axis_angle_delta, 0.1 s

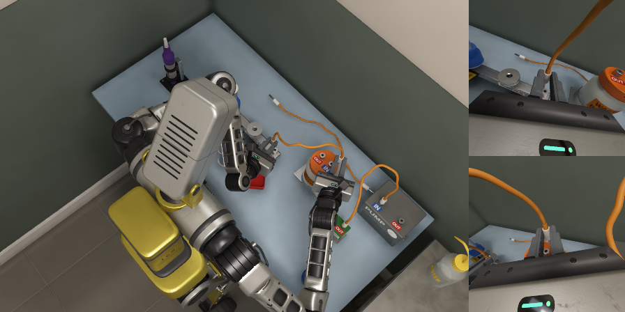R 505 -177 1009, 86 48 -17, 49 -87 0, 13. L 426 33 918, 92 23 -31, 25 -97 0, 13. Base. Camera -136 -416 2343, 28 31 -91, 75 -66 0

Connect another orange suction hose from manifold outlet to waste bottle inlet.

right position: -0.2 0.9 -0.5; gripper: 0.0
left position: 0.3 -0.4 -0.5; gripper: 0.0
base: 0.0 0.0 0.0
